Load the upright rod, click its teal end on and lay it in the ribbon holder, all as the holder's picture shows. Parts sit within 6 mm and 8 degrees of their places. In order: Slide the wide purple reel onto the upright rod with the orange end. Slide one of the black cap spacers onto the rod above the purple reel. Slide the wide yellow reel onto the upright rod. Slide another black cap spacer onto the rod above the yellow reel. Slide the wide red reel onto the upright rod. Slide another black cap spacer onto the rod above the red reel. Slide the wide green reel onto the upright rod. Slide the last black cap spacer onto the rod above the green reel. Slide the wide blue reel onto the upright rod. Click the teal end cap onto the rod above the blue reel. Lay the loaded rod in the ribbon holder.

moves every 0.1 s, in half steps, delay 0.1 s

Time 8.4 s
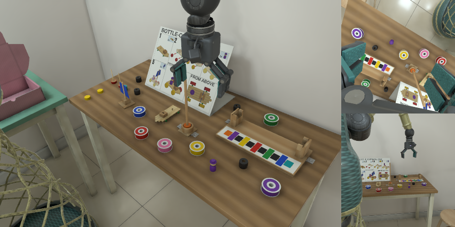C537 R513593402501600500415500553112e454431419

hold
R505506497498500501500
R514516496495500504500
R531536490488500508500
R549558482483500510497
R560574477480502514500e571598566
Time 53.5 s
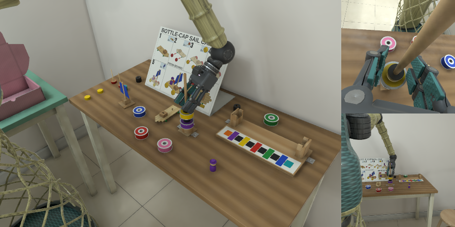C537 R502644455438571466453501588045e475501471

R510490507
R519476513500498500500e495494504
R532458522500494500500e490486507
R542446533502490499500e488482508
R531450552502486499500
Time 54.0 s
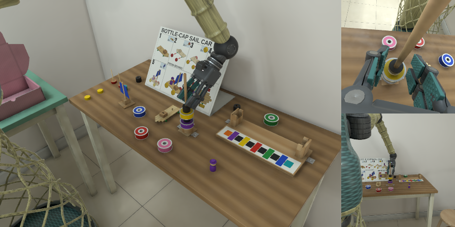C537 R507639458438571465451500587045e474500472

R505464564500482500500
R466492560500484500500
R434514548499488498509
R414528520499490498500
R408536497500490500519
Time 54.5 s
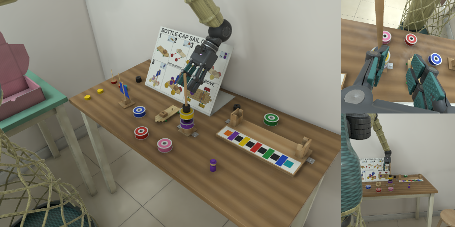C537 R504633473444571458440500580045e465496480

R408540479501492502500
R410542469501494502510e473498523
R415544460500496500500
R417544455500496500506
R422542450500496500500
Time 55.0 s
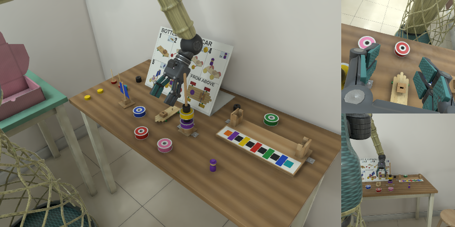C537 R479644467447571454434500575074e457496488

R425544449
R433540456498498501500
R444532464
R458524476500498500500
R475514485
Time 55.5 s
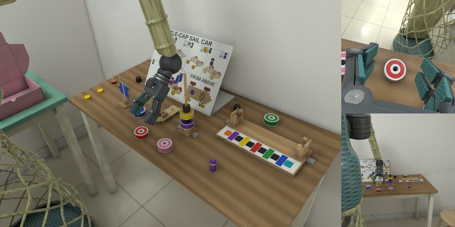C537 R460656455448571452432500573080e456501490

hold
R497500499
hold
hold
R500512500
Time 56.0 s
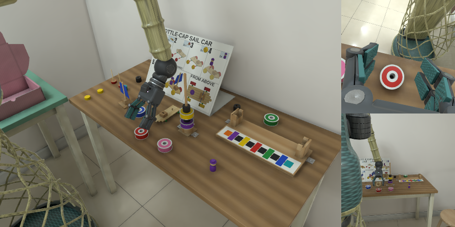C537 R457658453449571452432500573080e456502491

R500528500500500500493
R500542500e507544506
R500548500500500500490e507548506
R498540501e504540505
R498524501e502526504
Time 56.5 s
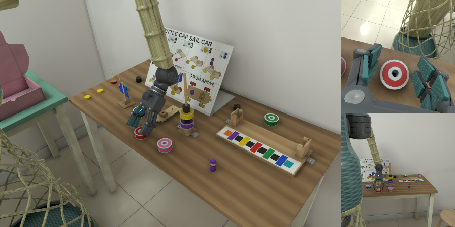C537 R457668453448570451432500573069e458510492

R500510500
R500502500
hold
R500498500500500500482
hold
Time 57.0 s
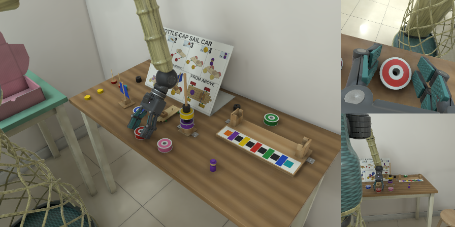C537 R457670453449571451432500573069e458513492

hold
R498500501
hold
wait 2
R500486500500500500490
R501470502
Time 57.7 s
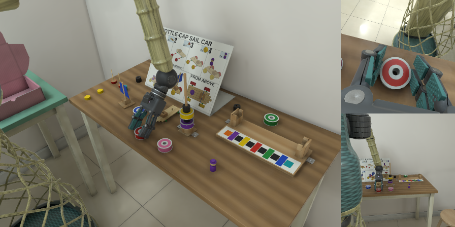C537 R457670453449571451432500573054e458513492

R509444505500496500500
R518422509500492500500
R532412521500492500500
R543412526499490503500
R549416530497490504500e470444503
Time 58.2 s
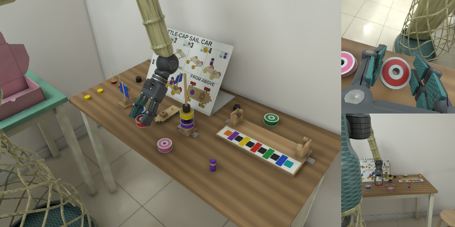C537 R461653455451571450428500570054e454498491

R552418531496490502500
R553420533498490501500
R554420536498490501500
R558422535498490501500
R562426533500490500500
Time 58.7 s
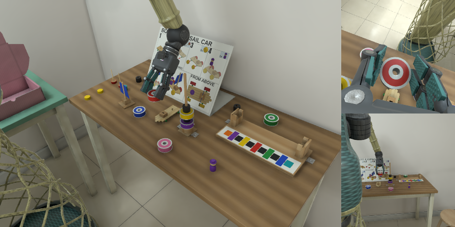C537 R475630464455570445422500563054e447483490

R566428529500490500500
R571430520500492500500
R579436508500494500500
R581442498500494500500e514490482
R575454485500494500500
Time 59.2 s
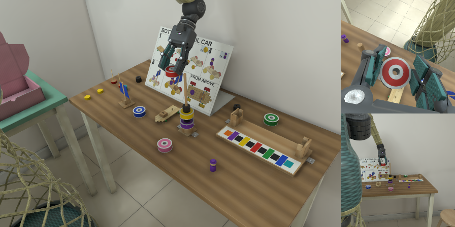C537 R494610470460571442417500556054e448474485

R562466482499494498500
R543480484499496498500
R525488488
R512494492
hold
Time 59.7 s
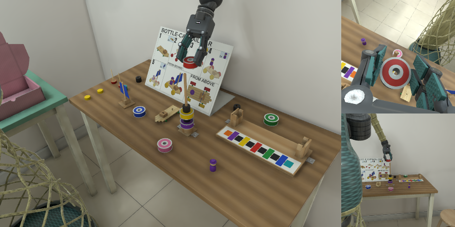C537 R509602466462571440415500553054e452473481

R498500501
hold
hold
hold
R491500486500500500507
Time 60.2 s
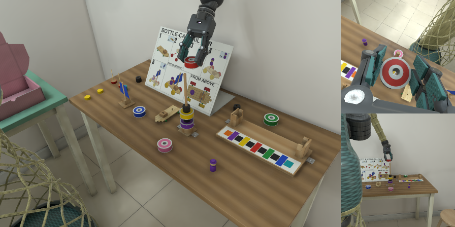C537 R510602466463571440415500553054e452473481

R483498473
R475498461
R471500456
R477500464
R485502476
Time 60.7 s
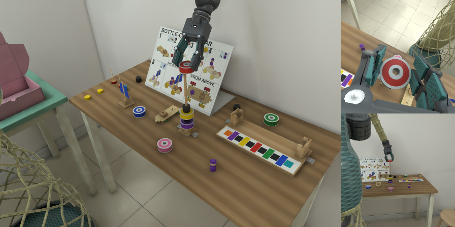C537 R504602457463571440415500553054e451469479

R492504488
R496506497
R498508501
R500510500
R500512500
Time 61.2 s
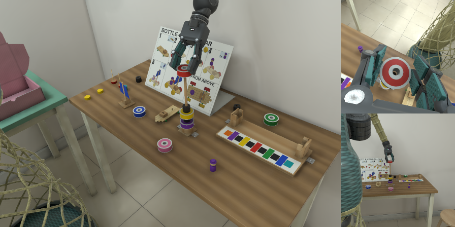C537 R503604455462571440415500553054e451469479

R498516501
R498532501
R498550501
R499576498
R499594498
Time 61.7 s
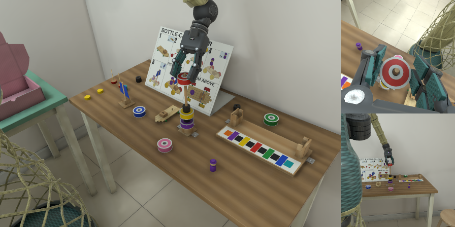C537 R503614455462570440415500553054e454475480

R499598498e524574518
R500590500e519572518
R498562501
R496536502502498499517
R497516499
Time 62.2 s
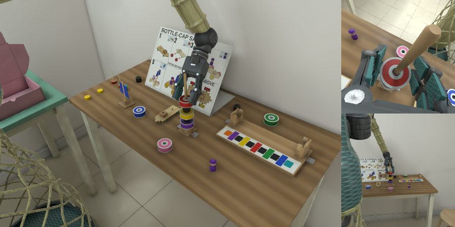C537 R503636455462570440415500553054e460494484

hold
hold
hold
hold
R504488509
R509478520
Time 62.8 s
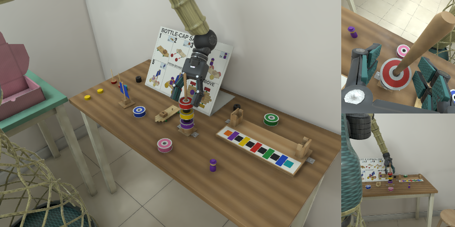C537 R503638454463571440415500552072e461495484

R514464535
R513456551500498500500
R494460571500494500500
R471474584498492501500
R453486588498492501500
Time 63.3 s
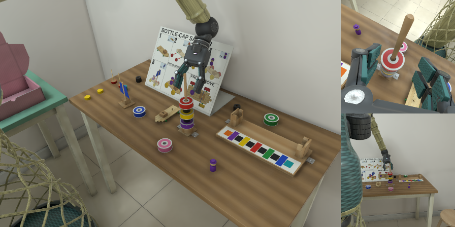C537 R505629466464571439414500551072e457491486

R444496588498492501497
R442500584498492501497
R439504582500492500495e446510541
R436508581500492500500
R433508580498492501495
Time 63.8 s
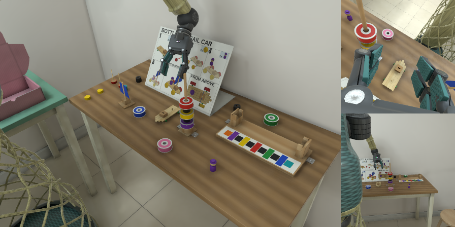C537 R491627490469570435410500544066e443492497

R432510576498494501500
R430516572501494502495
R429520570501494502500
R426524570498494501500
R428530569498494501500e451536532
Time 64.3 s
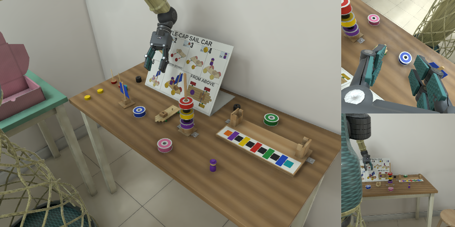C537 R472631512473569433407500537056e429496506

R432532571500494500500
R436534572500496500500
R439534573501496502497e481542516
R444538574503494501500e496546511
R449540579e491558513
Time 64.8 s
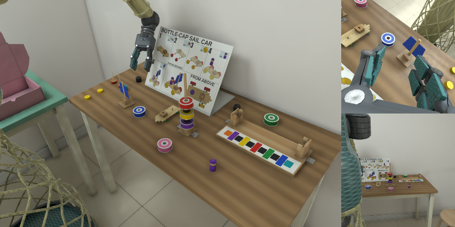C537 R453640532477568431405500532053e418508514

R458546581502498499500e486574513
R467550581504498498500
R483552572
R498548556504500500500
R506536537
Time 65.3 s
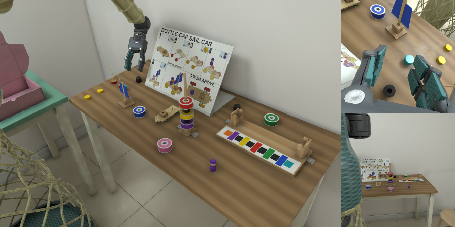C537 R443652554479569431404500529053e416529517

R509522520
R505510506
R503504501502500499500
hold
hold
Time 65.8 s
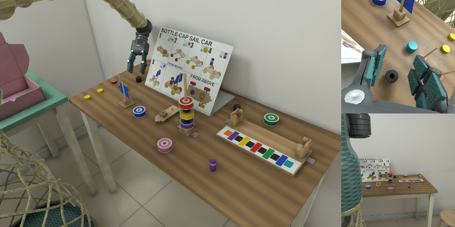C537 R444658560479570432404500529053e417540516

hold
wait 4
R501512502
R501526502500500500494
R502540499
R502544499500500500490
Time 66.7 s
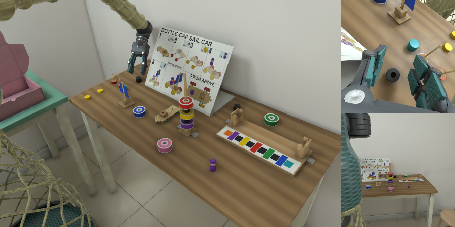C537 R445661560479571432404500529053e417543516

R499536498
R498522501
R498510501
hold
hold
